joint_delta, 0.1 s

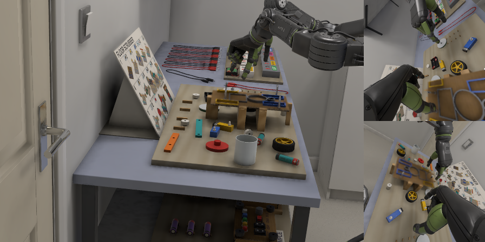R joints 57 51 -37 99 88 -84 -25, 492 -225 998, 1 0 -100, 46 89 0, 49, tips 15 3 124, 15 91 125, 6 44 74, -10 40 66, -21 40 59. L joints 88 19 -83 86 70 -57 2, 570 -36 999, 27 9 -96, -44 89 -4, 51, tips 15 -2 125, 15 -92 126, 6 -43 74, -10 -40 66, -21 -39 59. Torso joints 408. Base. Camera 598 1779 1453, 8 -94 -34, -99 -10 6

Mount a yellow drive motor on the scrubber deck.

R500580539612495493681499t500500500i500500500m500500500r500499500l500500500 L484412472451426538470504t500503499i500497500m500500501r500500501l500500500 B500500500
